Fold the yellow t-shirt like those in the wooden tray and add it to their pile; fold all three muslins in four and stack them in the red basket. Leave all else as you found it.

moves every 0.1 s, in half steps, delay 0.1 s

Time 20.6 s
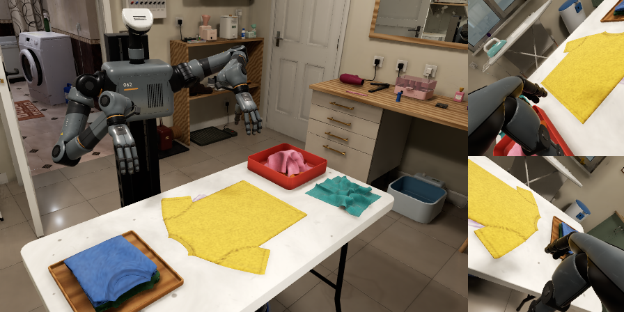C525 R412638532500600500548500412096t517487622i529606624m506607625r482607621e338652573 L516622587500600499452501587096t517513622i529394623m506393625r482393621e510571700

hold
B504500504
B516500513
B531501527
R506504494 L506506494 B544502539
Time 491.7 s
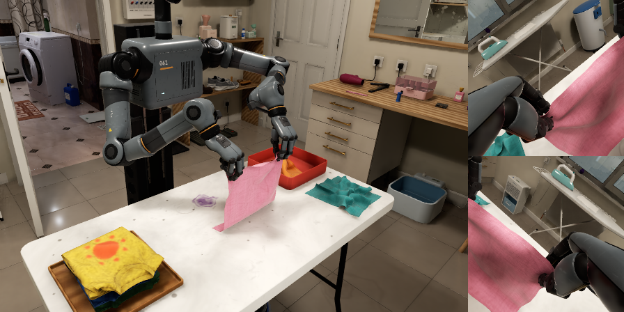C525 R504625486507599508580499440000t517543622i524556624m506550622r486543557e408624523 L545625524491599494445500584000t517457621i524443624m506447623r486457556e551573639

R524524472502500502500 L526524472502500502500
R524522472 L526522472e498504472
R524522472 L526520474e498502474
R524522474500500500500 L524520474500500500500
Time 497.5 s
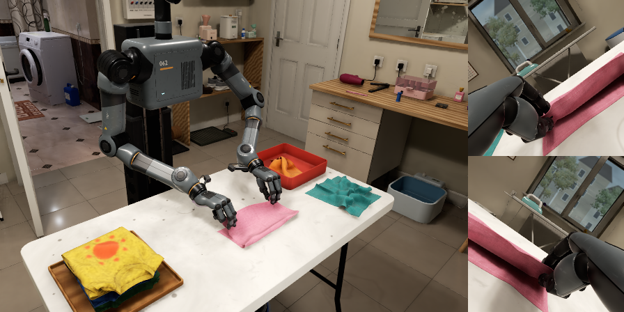C525 R503670486544584469561447442000t517543622i524556624m506550622r486543557e392632560 L542670525528584454446553565000t517457621i524443624m506448622r486457556e527613647

R502500500502500502500t500498500i500499499m500505501r500499505e488498478 L500500498502500502500t500502501i500501500m500497501r500502506
Rt500492501i500503500m500508502r500497507e481496466 Lt500508502i500498501m500494502r500501506
R498498500502498502500t499492502m500509503r500498507 L498498500504502502500t500510502i500496501m500492502r500501506
R496500502504498504500t500490502i501506501m500508502r500499505 L496498502t499509501m500493501r500501505
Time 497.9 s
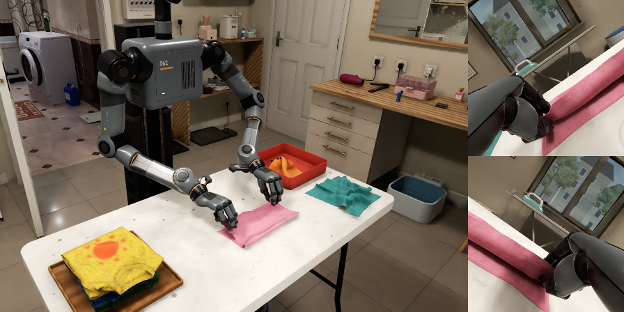C525 R504671486543585470562448441000t517541622i524556624m506554623r487541561e391632556 L543671525527585455446552566000t517459622i524443624m506445623r487459561e528613647

R498498504t500494501r500500503 L498498504502500502500t500504500m500497500
R498498504502500504500t500495500i500504500m500504500 L498498504504500504500t500504500i500497500m500497500
R496496504502500504500t500498500m500501500 L498496504t500502500
R496496504502500502500t500497500i500503500m500503500 L496498502502500502500t500504500i500496499m500496500
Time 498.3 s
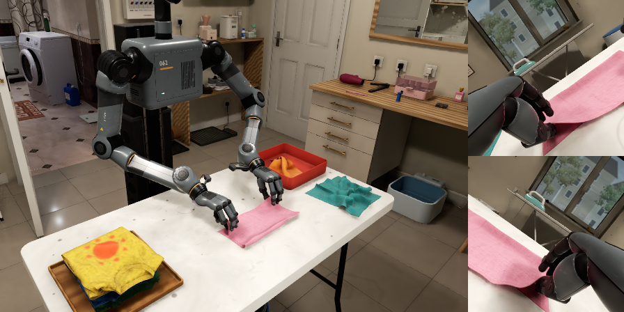C525 R503671486542587472563450441015t517531624i525562625m506562625r487540566e388631552 L542671526525587457445549567013t517468623i525439625m506439624r487460566e528612647

R496498504504500502500 L494500504504500502500i500497500
R496500506504500504500 L494498506506500504500
R494498506504498506500t500499500i500501500m500501500 L494498508506500504500
R490498510506498508500i500501500 L490498510506500504500
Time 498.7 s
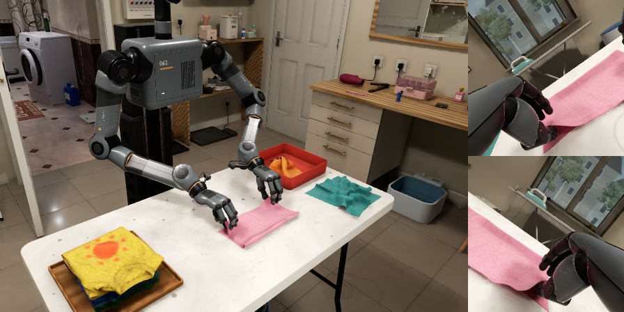C525 R502670487540588474565453440020t517529624i525565625m506565625r487540566e386631550 L541670527523588459444546569020t517471623i525435625m506435624r487460566e529612648

R488498514508500508500 L486500514508500506500
R484500516506500508500 L484500516508502506500
R484500520506500508500t500499500m500501500 L484498518508502506500t500501500i500499500m500499500
R482498520506500506500 L484498520508500506500e510488508
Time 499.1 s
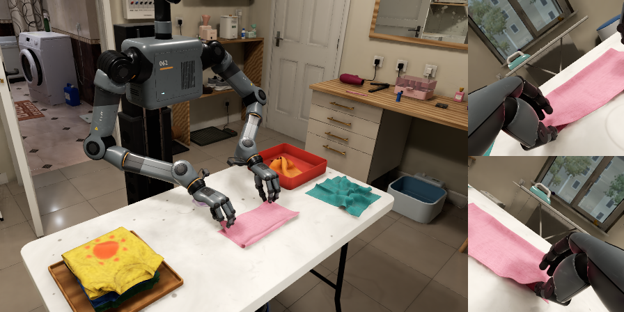C525 R499670490535591478567460438021t517528624i525566625m506565625r487540566e382629546 L538670529519591464443540571020t517471623i525435625m506435624r487460566e530610649

R480496520506498508500t500498500i500501500m500502500 L482496520508500506500t500502500i500498500m500498500e512486510
R478484524510498510500 L478484522510500508500
R476470526512500512500t500498500i500502500m500502500 L474470526514502510500t500502500i500498500m500498500
R476456528512498514500 L474454528516502510500
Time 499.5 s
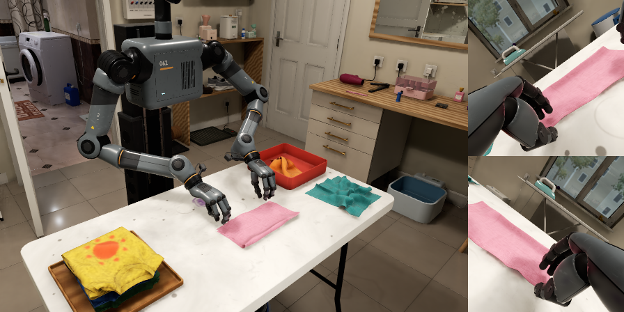C525 R495669495529594483570467437024t517527624i525566625m506567625r487540566e378628544 L534669534514594469441533574024t517473623i525433625m506433624r487460566e532608652

R476444528512498514500t500498500i500502500m500502500 L476444528516502510500t500502500i500498500m500498500
R478440524512498514500 L478440524514502510500
R482442520510498512500t500498500i500502500m500502500 L482442518512500508500t500502500i500498500m500498500e526462502
R486440516510498512500 L484442514512500508500
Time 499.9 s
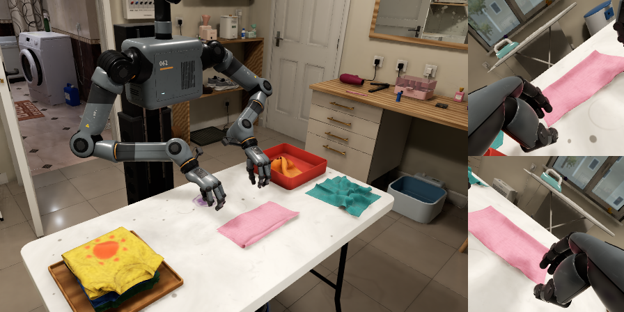C525 R489658501520598492573479435027t517525624i525568625m506569625r487540566e374625539 L528658540506598479440520578027t517475623i526431625m506431624r487460566e537601655

R488444512510500512500 L488444512512502508500
R494464506 L492464508508502506500
R498486502 L498488504504500502500
hold
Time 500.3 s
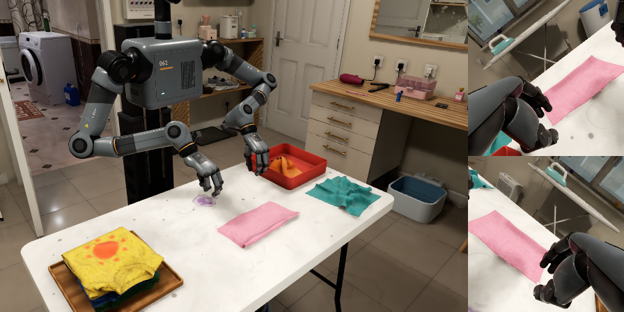C525 R486647504513599498575488434030t517524624i526570625m506570625r487540566e375624535 L525647543501599486440511579030t517476623i526430625m506430624r487460566e541594655

L500498498
hold
hold
R514492510498490500500 L522488522500504498500
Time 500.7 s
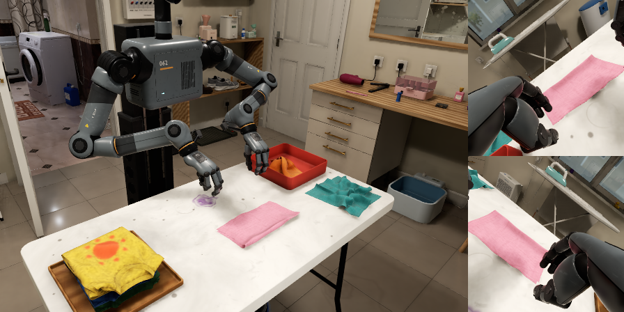C525 R486647504513599498575489434030t517524624i526570625m506570625r487540566e375624535 L525647543501599487440511579030t517476623i526430625m506430624r487460566e541594654

R528486520496482500500 L541476547502510496500t500501500
R534482527494480502500 L551472559502512496500
R536482529496480502500 L549476557502510498500
R536484529496480502500 L549478557504510498500
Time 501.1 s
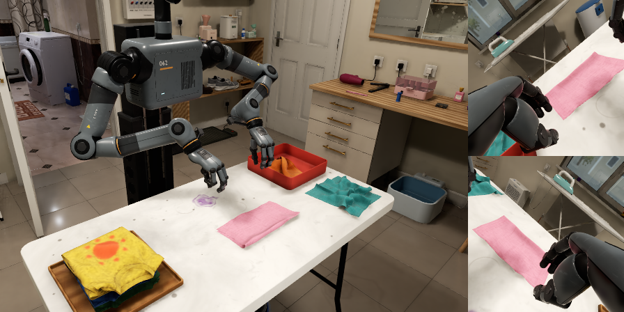C525 R491645507513599496581488443030t517524624i526570625m506570625r487540566e379624532 L532643551502599488444512582030t517476623i526430625m506430624r487460566e542585664

R534486529496480500500 L547478555504512498500i500499500m500499500e493416552
R534486531496480500500 L547480555502512496500e489412546
R535486533496478500500 L549484555502510496500e483422542
R537490533496478502500 L547490555502510498500e479428538
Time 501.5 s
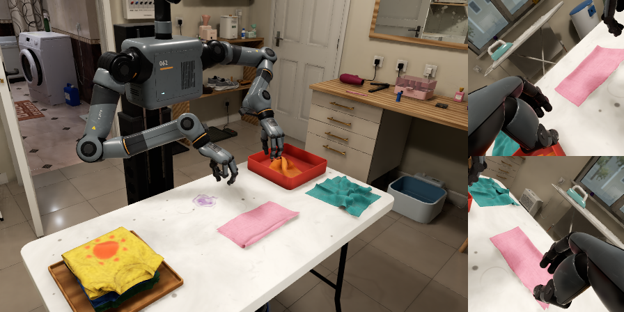C525 R499641513513599495589487456030t517524624i526570625m506570625r487540566e385625527 L543639563504599490452511587031t517477623i526429625m506429624r487460566e541567676

R537492535496480502500 L547494555502512498500t500501500
R537492537496480500500 L549498555502512498500
R537492539498480498500 L547500555502514500500
R539492539498480496500 L547500555502516500500
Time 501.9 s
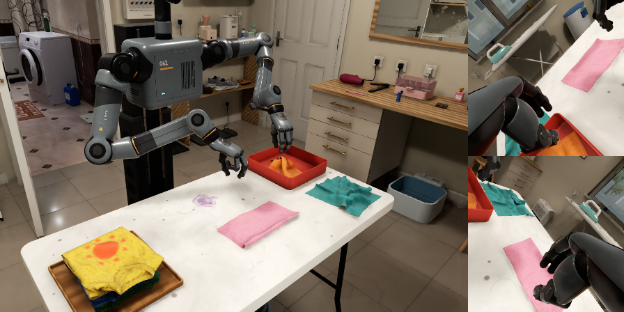C525 R507640521512599494595487471030t517524624i526570625m506570625r487540566e393624524 L553637575505599491460510591032t517477623i526429625m506429624r487460566e536553683

R539494541498478496500 L547500553502516500500
R539496541498478498500 L547502553504514500500
R539494541500480498500 L545502553504514500500
R535496539500482498500 L539502545502512500500
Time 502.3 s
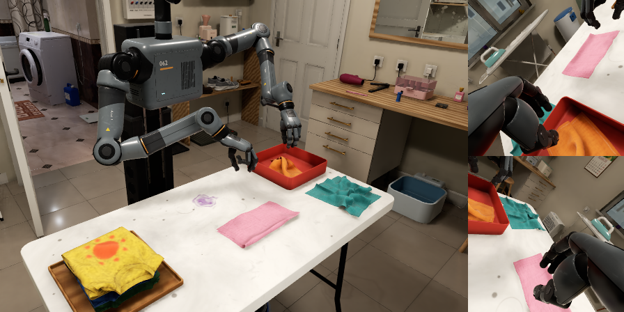C525 R515638529515599494598484486030t517524624i526570625m506570625r487540566e401624522 L563637586504600492471508595032t517478623i526429625m506429624r487460566e532543685

R529498532500484498500 L533502539500510500500
R528498530498486498500 L529502536502510500500t500501500m500499500
R529496532498486498500 L529504536504512500500
R531498534500484498500 L529504538504512500500
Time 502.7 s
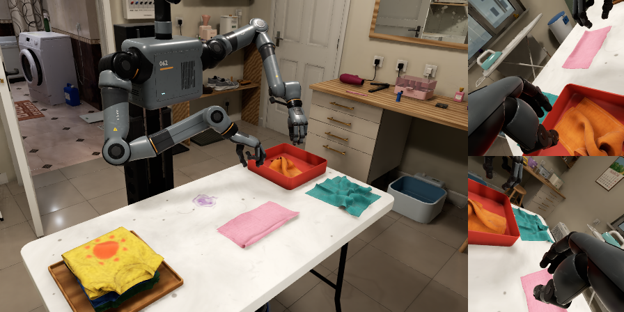C525 R523638537517599495599483498030t517524624i526570625m506570625r487540566e408624521 L571638595503600492478508597033t517478623i526429625m506429624r487460566e530539685

R535498541500484498500 L533506541502514500500i500499500
R539498545498482498500 L539506547502514500500
R535498543498482498500 L533506541502514500500
R520500524e522492494 L518504522
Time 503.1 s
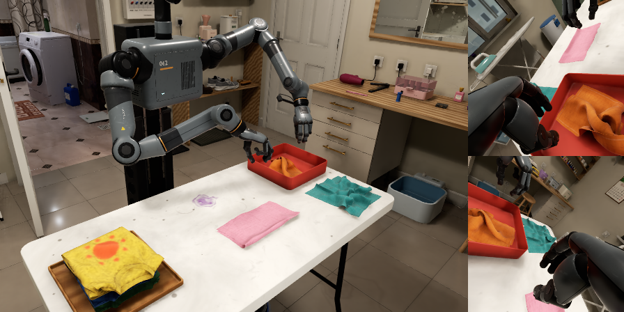C525 R530637546518598496598482511030t517524624i526570625m506570625r487540566e416623521 L579639604503600494488506599034t516478623i526428625m506428624r487460566e530539685

L504500506
L498498500500500500500
R498498498
hold
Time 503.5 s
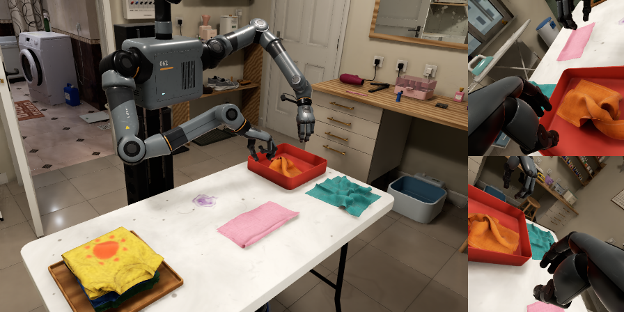C525 R533637549519598497597482515030t517524624i526570625m506570625r487540566e419621520 L581640607503600494492506599034t516478623i526428625m506428624r487460566e531539684

L492506502504504502500
R500500500 L464516499514512500500
L442524497522518498500
L436526497524520498500
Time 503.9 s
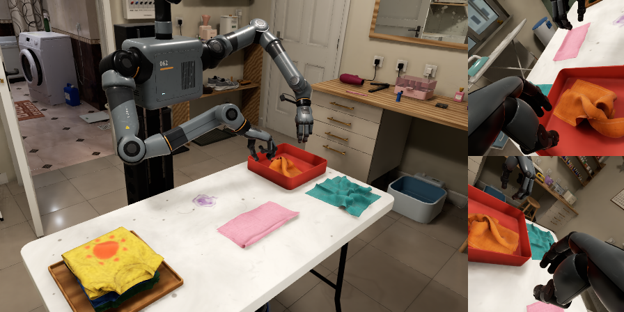C525 R533637549519598497597482515030t517524624i526570625m506570625r487540566e419621520 L578641608502600498496502600034t516478623i526428625m506428624r487460566e531539684

L440526497526520500500
L448530499526520500500
L454532501526520500500t500501501i500499500m500499500
L460530503526520500500
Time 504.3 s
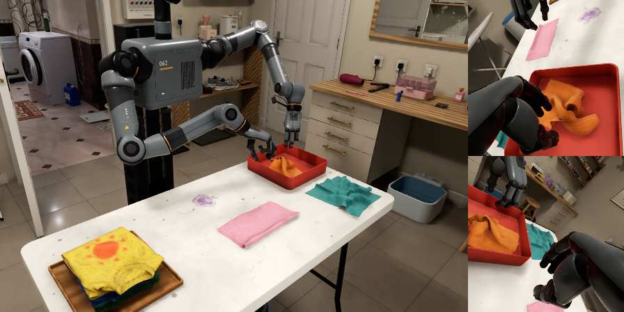C525 R533637549519598497597482515030t517524624i526570625m506570625r487540566e419621520 L565647608504599517510483598034t516478623i526428625m506428624r487460566e532542684

L466530503524520498500
L470530504520518496500e518522484
L474532506518514494500
L478532506518514494500
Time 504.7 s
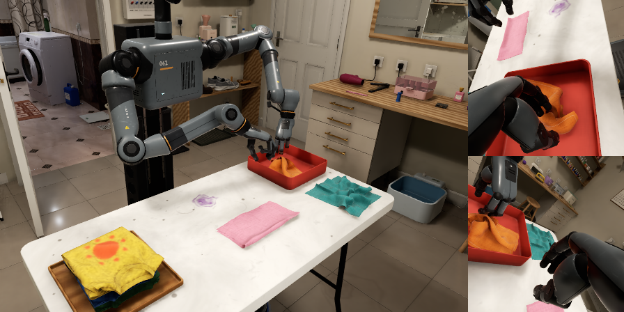C525 R533637549519598497597482515030t517524624i526570625m506570625r487540566e419621520 L558654609508594533524466591036t516479624i526427625m506427624r487460566e536547681

L480534506518514494500
L486534504518514494500
L490534504514512496500
L494534504508506498500
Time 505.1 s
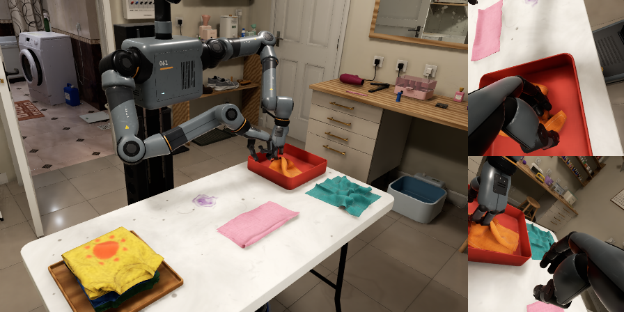C525 R533637549519598497597482515030t517524624i526570625m506570625r487540566e419621520 L554661611516588544531453583036t516479624i526427625m506427624r487460566e539553678

L498534504
L502528506
L502520504t500498500i500502500m500502500
L502512504
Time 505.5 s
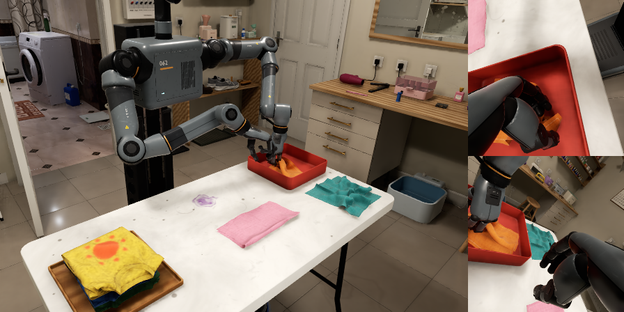C525 R533637549519598497597482515030t517524624i526570625m506570625r487540566e419621520 L554668612518586547533450580036t516479624i526427625m506427624r487460566e541558676

Lt500497499i500503499m500503500
L500502502t501494499i500503500
L500502504t500498500i500501500m500501500
L502502504t500498500m500501500
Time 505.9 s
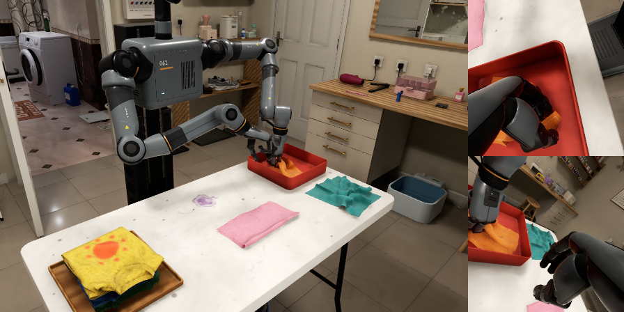C525 R533637549519598497597482515030t517524624i526570625m506570625r487540566e419621520 L554669612518587547532450580029t517476623i526430624m506430624r487460566e541559676

Lt500494499i500504499m500504499r500499499
L502500502t500498500i500504500m500503500r500500501
Lt500498500i500502500m500501500r500500501
L500502504t500502501
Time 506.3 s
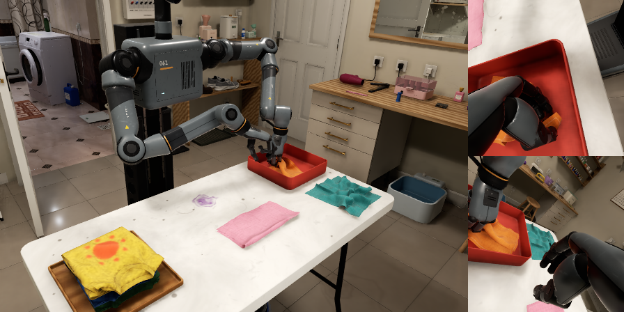C525 R533637549519598497597482515030t517524624i526570625m506570625r487540566e419621520 L554670613518587547533450580022t517471623i525433624m506433624r487460566e541559676

Lt500499500i500501500
Lt501492498i500505499m500504499r500500498
L502500502t501485496i499508498m500507498r500500497
Lt502483495i499509498m500508498
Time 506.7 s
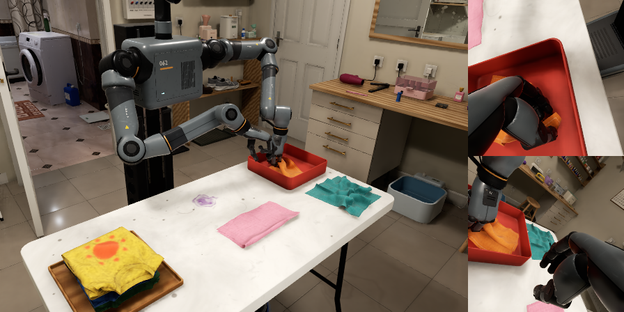C525 R533637549519598497597482515030t517524624i526570625m506570625r487540566e419621520 L554670613518587547532450580020t517470623i525435624m506434624r487460567e541559676

Lt501488496m500506498r500500497
Lt501493498i500504499m500505499r500500497
Li500504499r500500497
L500500500t500496499m500503500r500500497
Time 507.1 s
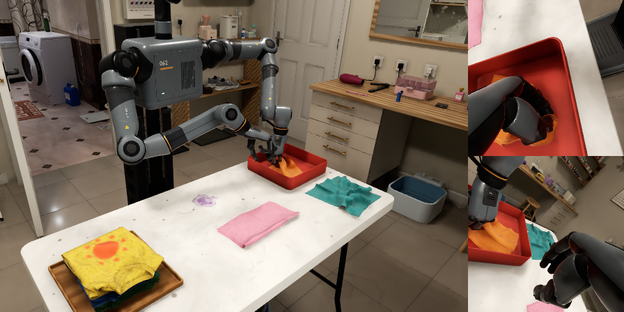C525 R533637549519598497597482515030t517524624i526570625m506570625r487540566e419621520 L554670613518587547533450580000t518456619i525442623m506442622r487460563e541559676

Lt500495499i500506499m500503500r500500497
L500502502t500494498
Li499506498m500503499r500499498
L500500502t501493498i499507498m500504499
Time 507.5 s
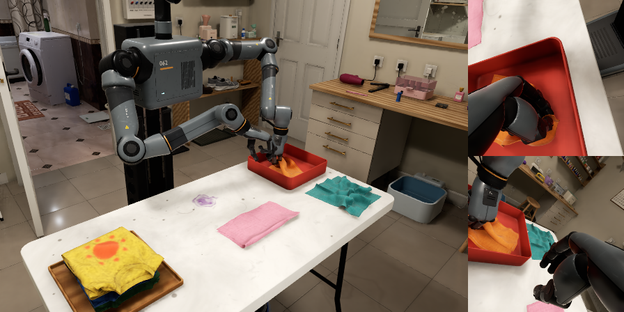C525 R533637549519598497597482515030t517524624i526570625m506570625r487540566e419621520 L555670614518587547532450580000t518456620i524442624m506444622r487460559e541559676

Lr500499499
Lr500499499
Lt501491497i499508498r500499499
Li499508497m500504498r500499499
Li499509497m500505498r500499499
Lt501490496
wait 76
R496498496502502498500 L502488500494500502500
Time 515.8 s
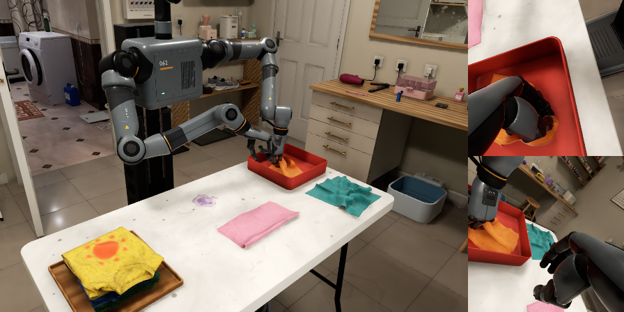C525 R533637549519598497597482515030t517524624i526570625m506570625r487540566e419621520 L555670614518587547532450580000t518456621i524443624m506446623r486457556e541559676

R490496492506506496500m500499500 L502476498490500504500
R486494490508508494500 L502468498488500504500
R486494488506508494500t500501500i500499500 L502466496488500504500
R488498486506508494500 L504464494490500504500
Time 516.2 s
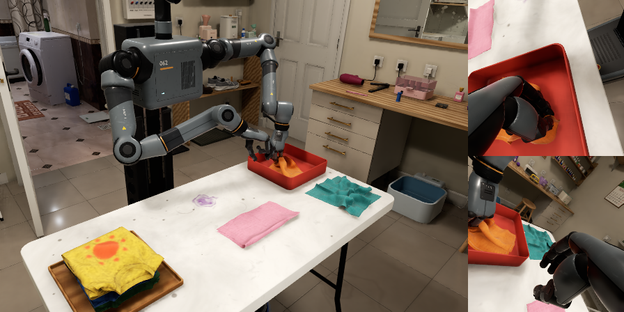C525 R531636547522598500597478510030t517524624i526570625m506569625r487540566e416622521 L555665613516590540533456584000t518456621i524443624m506446623r486457556e539555678

R488498488508506494500 L504462494488500506500
R486498486510508494500 L506460494486498506500
R484496484512510494500 L506454492486498504500
R484496482512510494500 L504450492486498504500
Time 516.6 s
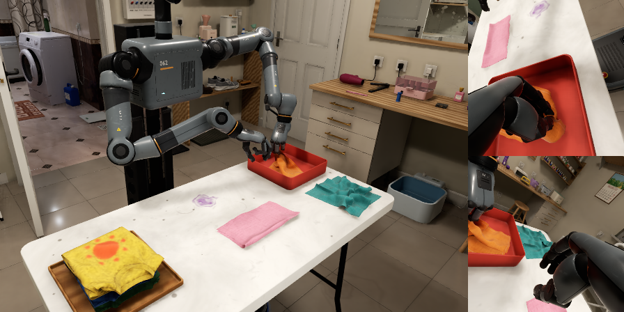C525 R529636544526596505596474503028t517525624i526569625m506569625r487540566e410624522 L556657612513594532534466587000t518456621i524443624m506446623r486457556e536548681

R484500482512510494500 L506446490486498504500
R486498480512510492500 L508444488486496506500
R486498478514510492500t500501500m500499500 L510442486484496506500
R486498478514510492500 L510442484484498504500
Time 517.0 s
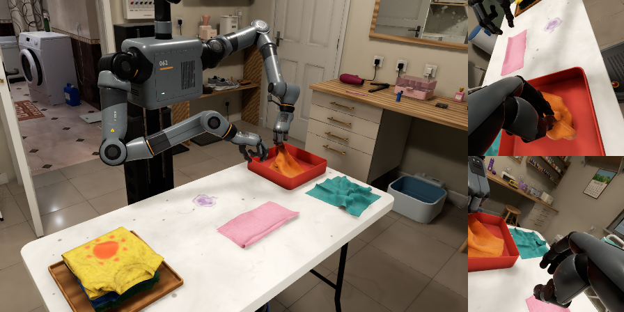C525 R525635540532594512595469493028t517525624i526569625m506569625r487540566e404626525 L557645609509597521533477591000t518456621i524443624m506446623r486457556e532541684

R484500478512508492500 L510440484486498504500
R484498478512508494500 L510440484486498506500m500505498
R484498478514510494500m500499500 L510440484484498506500
R486498476520508500500i500499500 L510442484486498504500
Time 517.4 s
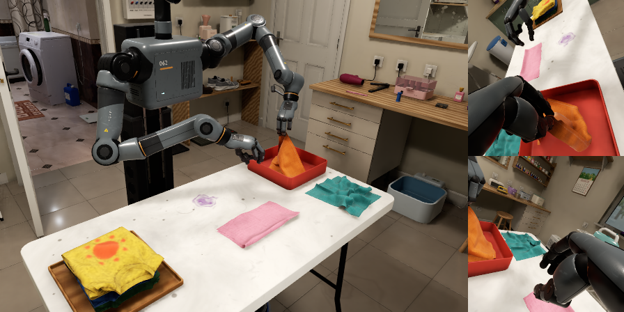C525 R522635536537591519592465483027t517525624i526569625m506568625r487540566e397626527 L559632605506599510533488594000t518456621i524443624m506446623r486457556e528535686

R486498476524506504500 L508442482488498502500i499509497
R486496474526506506500 L508442480488498502500
R486498472526506508500 L508440480486498502500
R486496472526506508500 L508440480488500502500
